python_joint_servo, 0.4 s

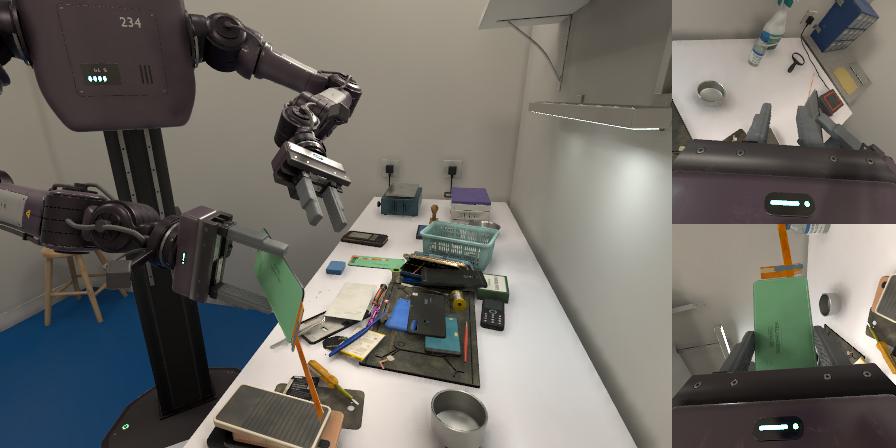R joints 25 8 -41 77 -17 -11 -70, 623 122 1006, 64 72 -27, -16 -23 -96, 72. L joints 30 63 -51 114 -11 -37 -75, 603 214 1063, 85 -17 -50, 7 -90 43, 31. Torso joints 851. Camera 1027 4 1214, -84 44 -32, 48 88 -3
right.servo_j([0.433, 0.141, -0.720, 1.337, -0.292, -0.198, -1.219])
right.gripper.move(0.072)
left.servo_j([0.522, 1.093, -0.884, 1.983, -0.197, -0.648, -1.313])
left.gripper.move(0.031)
torso.move(0.851)

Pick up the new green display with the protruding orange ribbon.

right.servo_j([0.328, -0.009, -0.474, 1.323, -0.433, -0.266, -0.746])
right.gripper.move(0.055)
left.servo_j([0.505, 1.164, -0.923, 1.938, -0.104, -0.421, -1.518])
left.gripper.move(0.028)
